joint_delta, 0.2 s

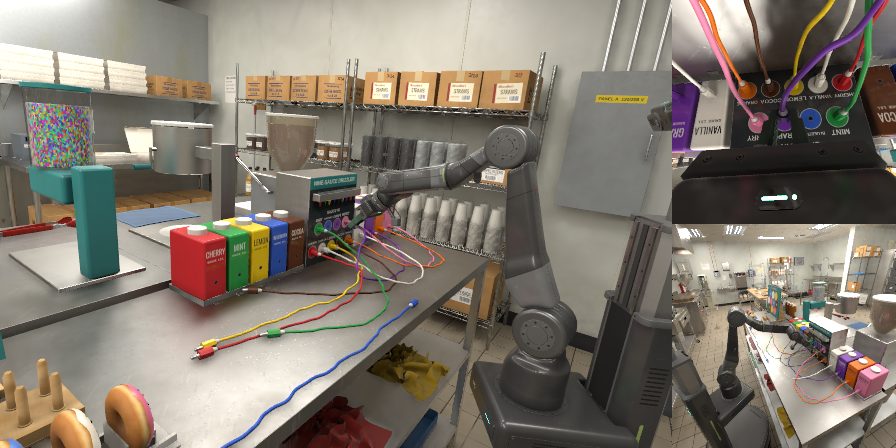R joints 37 27 78 8 31 -11, 545 -421 141, 61 -36 -71, 51 86 0, 16. Torso joints 340. Base. Camera 508 891 471, 7 -97 -25, -99 -9 7

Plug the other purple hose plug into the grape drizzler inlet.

R502522494500484497484 B500500500
